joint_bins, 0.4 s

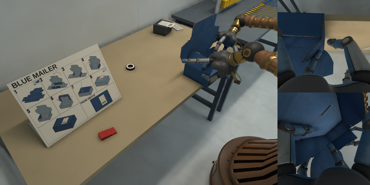R joints 39 12 -36 67 64 -88 -103, 583 -104 61, -1 84 -54, 1 54 84, 65, tips 0 -55 176, 122 -1 172, 0 30 179, -69 -1 178. L joints -17 -25 -1 115 -9 -48 -25, 518 133 106, 67 -9 -73, -48 70 -53, 32, tips 0 28 179, 146 0 157, -2 -24 177, -146 0 157. Torso joints 579. Base. Camera 129 984 748, 54 -51 -68, -69 -72 -1

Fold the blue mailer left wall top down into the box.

128 128 128 128 128 128 128 116 128 128 128 128 128 128 128 128 128 128 128 128 116 144 125 118 111 96 96 51 128 128 128 128 128 128 129 125 128 128 128 128 128 128 128 128
